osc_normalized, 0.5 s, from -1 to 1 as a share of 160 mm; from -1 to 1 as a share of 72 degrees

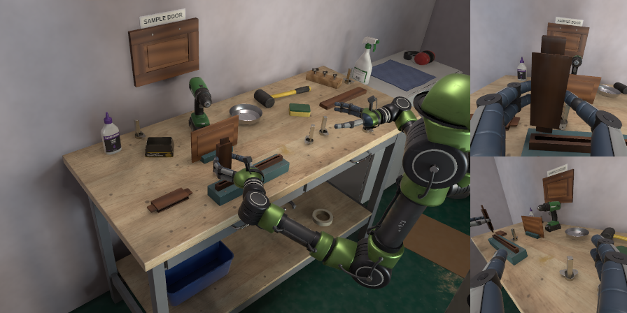R 600 -181 1073, 76 64 -10, 65 -76 0, 126, tips 0 -75 146, 12 74 147, -12 74 147. L 641 326 1065, 100 -1 0, -1 -100 1, 43, tips 0 29 144, 12 -31 146, -12 -31 146. Base. Camera -186 990 1859, 61 -52 -59, -63 -78 4

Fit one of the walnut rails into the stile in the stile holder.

[0.000, 0.000, 0.000, 0.000, 0.000, 0.000, -1.00, 0.000, 0.000, 0.000, 0.000, 0.000, 0.000, 0.000, 0.000, 0.000, 0.014, 0.006, -0.022, 0.001, -0.006, 0.036, 0.57, 0.000, 0.000, 0.000, 0.000, 0.000, 0.000, 0.000, 0.000, 0.000, 0.000, 0.000, 0.000]
